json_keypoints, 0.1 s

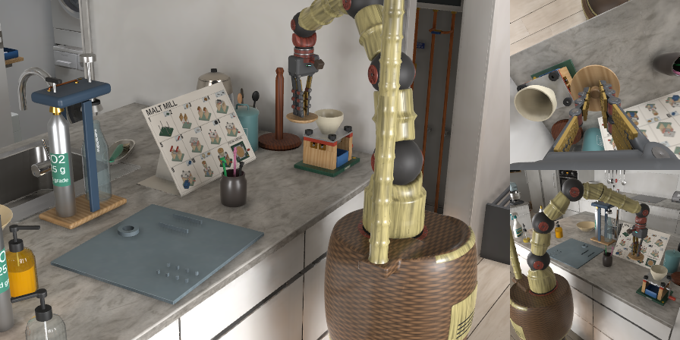R 546 -338 245, -1 1 -100, 29 96 1, 18. Base. Camera -794 1714 990, 56 -75 -36, -80 -60 0
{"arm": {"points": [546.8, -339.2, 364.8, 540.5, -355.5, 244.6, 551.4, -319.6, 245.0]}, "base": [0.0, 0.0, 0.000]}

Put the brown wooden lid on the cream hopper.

{"arm": {"points": [546.1, -405.0, 364.7, 541.6, -420.0, 244.6, 551.1, -389.6, 244.7]}}
